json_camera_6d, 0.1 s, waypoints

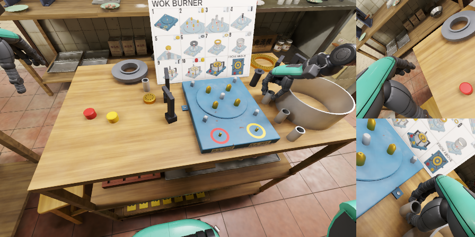R 340 -93 566, -3 64 77, -50 -67 54, 18, tips 15 28 124, 24 61 125, 6 62 126, -10 40 62, -21 40 56. L -380 -116 394, -2 63 78, 18 77 -61, 96, tips 15 12 123, 21 -106 124, 4 -106 125, -13 -107 122, -28 -104 102. Base. Head -10 42. Camera 423, 3 -63 -78
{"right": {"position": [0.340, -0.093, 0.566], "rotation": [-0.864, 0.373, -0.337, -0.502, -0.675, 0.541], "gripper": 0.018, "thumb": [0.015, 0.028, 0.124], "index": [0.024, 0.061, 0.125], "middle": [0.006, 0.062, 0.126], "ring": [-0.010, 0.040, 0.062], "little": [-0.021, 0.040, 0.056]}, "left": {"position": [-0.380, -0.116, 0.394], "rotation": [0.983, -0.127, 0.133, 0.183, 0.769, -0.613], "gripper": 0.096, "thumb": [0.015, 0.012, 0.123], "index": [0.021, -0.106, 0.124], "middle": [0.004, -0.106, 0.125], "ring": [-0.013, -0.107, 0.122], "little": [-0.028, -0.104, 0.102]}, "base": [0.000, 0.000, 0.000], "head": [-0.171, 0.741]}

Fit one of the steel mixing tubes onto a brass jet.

{"right": {"position": [0.340, -0.102, 0.554], "rotation": [-0.864, 0.373, -0.337, -0.502, -0.675, 0.541], "gripper": 0.004, "thumb": [0.016, 0.046, 0.119], "index": [0.022, 0.052, 0.122], "middle": [0.006, 0.052, 0.122], "ring": [-0.010, 0.040, 0.061], "little": [-0.020, 0.041, 0.055]}, "left": {"position": [-0.380, -0.116, 0.394], "rotation": [0.986, -0.114, 0.125, 0.167, 0.771, -0.615], "gripper": 0.096, "thumb": [0.015, 0.012, 0.123], "index": [0.021, -0.106, 0.124], "middle": [0.004, -0.106, 0.125], "ring": [-0.013, -0.107, 0.122], "little": [-0.028, -0.104, 0.102]}, "base": [0.000, -0.001, 0.000], "head": [-0.171, 0.741]}
